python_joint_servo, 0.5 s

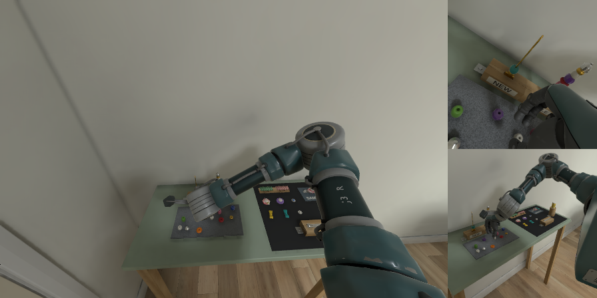R joints 105 39 -123 123 49 -79 120, 501 -111 53, 3 2 -100, 91 -42 2, 24, tips 15 27 124, 24 67 125, 6 67 125, -10 40 66, -21 39 60. Torso joints 626. Base. Camera 136 -37 570, 79 -32 -53, -38 -93 0
arm.servo_j([1.824, 0.672, -2.138, 2.145, 0.860, -1.371, 2.092])
arm.gripper.move(0.024)
arm.move_thumb(0.015, 0.027, 0.124)
arm.move_index(0.024, 0.067, 0.125)
arm.move_middle(0.006, 0.067, 0.125)
arm.move_ring(-0.010, 0.040, 0.066)
arm.move_little(-0.021, 0.039, 0.060)
torso.move(0.626)
base.move(0.000, 0.000, 0.000)

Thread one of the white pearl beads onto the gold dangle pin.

arm.servo_j([1.834, 0.688, -2.153, 2.183, 0.847, -1.343, 2.011])
arm.gripper.move(0.025)
arm.move_middle(0.007, 0.067, 0.125)
